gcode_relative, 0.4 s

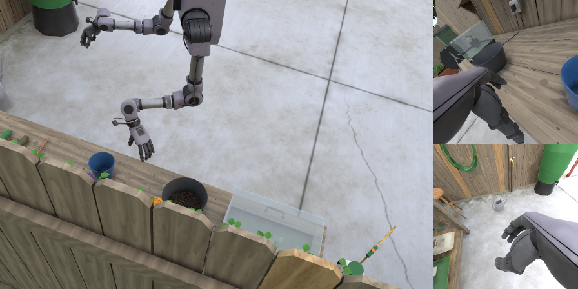R 573 -375 160, 35 49 -80, 43 -84 -33, 42, tips 15 18 124, 23 75 126, 5 75 125, -11 40 66, -27 38 59. L 329 403 104, 9 6 -99, 52 -85 0, 96, tips 15 12 123, 26 -105 124, 5 -106 125, -16 -106 122, -40 -102 103. Base. Camera 348 1579 1596, -22 -61 -77, -97 20 12

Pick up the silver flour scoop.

T1 G91 G1 X0.0 Y0.0 Z0.0 A0.0 B0.0 C0.0 S41.9
M100 (base) 17.7 -3.7 8.4
